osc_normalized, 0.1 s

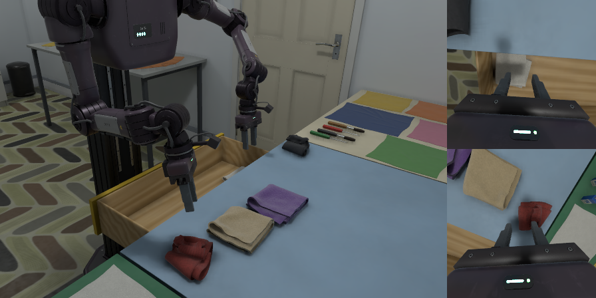R 481 -219 912, 25 0 -97, 54 -83 14, 42. L 313 305 822, 15 -6 -99, -1 -100 5, 45. Base. Camera 984 -766 1425, -53 72 -45, 80 60 2

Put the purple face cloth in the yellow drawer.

[0.000, 0.000, 0.000, 0.000, 0.000, 0.000, 0.24, 0.072, -0.059, 0.041, 0.000, 0.000, 0.000, 0.13, 0.000, 0.000, 0.000]
